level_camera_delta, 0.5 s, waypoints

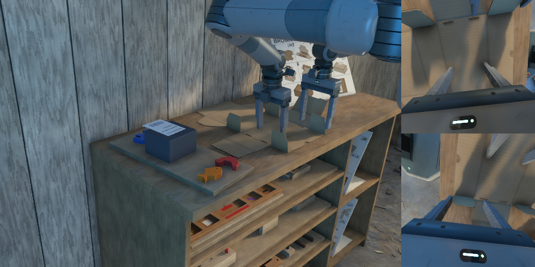R 430 544 1356, 0 100 0, -68 0 73, 96. L 267 567 1323, 9 99 9, 68 0 -73, 91. Base. Camera 583, 1 41 91, 100 -3 0

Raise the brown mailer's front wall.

R469464533500500500498 L500516501500500499501 B500500500
